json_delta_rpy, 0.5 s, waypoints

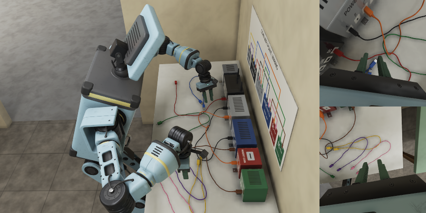R 365 -354 1020, 6 -1 -100, -1 -100 1, 28. L 508 296 865, 14 -27 -95, -90 -43 -1, 28. Base. Camera 392 -1118 2042, -10 75 -65, 99 5 -9

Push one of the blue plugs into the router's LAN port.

{"right": {"position": {"x": 0.9, "y": 0.0, "z": -0.8}}, "left": {"position": {"x": -27.8, "y": 40.6, "z": -22.6}, "rotation": {"roll": -1.9, "pitch": -1.1, "yaw": -26.9}}, "base": {"forward": 0.1, "left": -0.1, "turn_left": 0.0}}
